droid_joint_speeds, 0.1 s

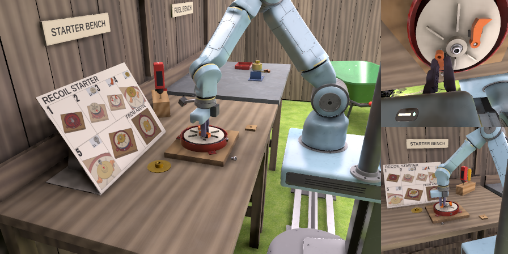R joints 1 31 41 118 -43 49 -129, 435 222 923, 0 1 -100, -7 -100 -1, 10. Torso joints 489. Base. Camera 143 1108 1351, 33 -85 -41, -94 -35 -3

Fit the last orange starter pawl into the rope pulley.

[-0.02, 0.04, -0.04, 0.01, -0.03, -0.05, 0.04, 1.00, 0.000, 0.000, 0.000, 0.00]
